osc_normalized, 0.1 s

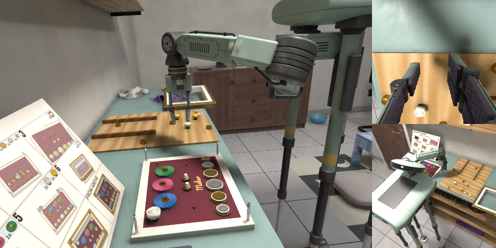R 619 48 115, 0 1 -100, 100 0 0, 38. Base. Camera 661 844 383, -7 -93 -35, -99 10 -5

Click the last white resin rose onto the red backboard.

[-0.039, -0.149, -0.001, 0.000, 0.000, 0.000, 0.36, 0.000, 0.000, 0.000]
